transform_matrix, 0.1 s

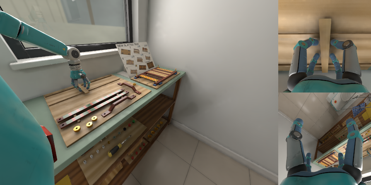R 444 -61 394, 0 0 -100, 0 100 0, 126, tips 0 -73 123, 72 0 123, 0 72 123, -72 0 123. L 296 707 30, -1 1 -100, -70 -71 0, 46, tips 0 30 124, 30 0 123, 0 -30 123, -30 0 124. Base. Head 42 32. Camera 143 60 331, 63 57 -53, 67 -74 0
right matrix: -1.000 0.000 -0.001 0.444 0.000 1.000 0.000 -0.061 0.001 0.000 -1.000 0.394; gripper: 0.126; thumb: 0.000 -0.073 0.123; index: 0.072 0.000 0.123; middle: 0.000 0.072 0.123; ring: -0.072 0.000 0.123
left matrix: 0.709 -0.705 -0.010 0.296 -0.705 -0.710 0.006 0.707 -0.011 0.003 -1.000 0.030; gripper: 0.046; thumb: 0.000 0.030 0.124; index: 0.030 0.000 0.123; middle: 0.000 -0.030 0.123; ring: -0.030 0.000 0.124
base: 0.000 0.000 0.000
head: 0.731 0.556

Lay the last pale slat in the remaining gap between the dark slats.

left matrix: 0.710 -0.705 -0.011 0.295 -0.705 -0.710 0.006 0.707 -0.012 0.004 -1.000 0.028; gripper: 0.035; thumb: 0.000 0.024 0.124; index: 0.025 0.000 0.123; middle: 0.000 -0.024 0.123; ring: -0.024 0.000 0.124
